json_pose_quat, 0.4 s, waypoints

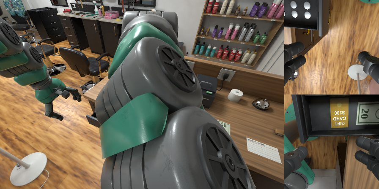R 387 -24 1086, 0 0 -100, 92 -40 0, 70, tips 0 -44 144, 12 43 145, -12 43 145. L 385 301 1108, 19 -9 -98, -89 41 -21, 79, tips 0 49 146, 12 -48 147, -12 -47 147. Camera 33 0 1498, 74 0 -67, 0 -100 0
{"right": {"position": [0.387, -0.024, 1.086], "rotation": [0.001, 0.837, 0.548, 0.001], "gripper": 0.070, "thumb": [0.000, -0.044, 0.144], "index": [0.012, 0.043, 0.145], "middle": [-0.012, 0.043, 0.145]}, "left": {"position": [0.385, 0.301, 1.108], "rotation": [0.056, -0.537, 0.837, -0.088], "gripper": 0.079, "thumb": [0.000, 0.049, 0.146], "index": [0.012, -0.048, 0.147], "middle": [-0.012, -0.047, 0.147]}}

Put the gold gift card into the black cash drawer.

{"done": true}
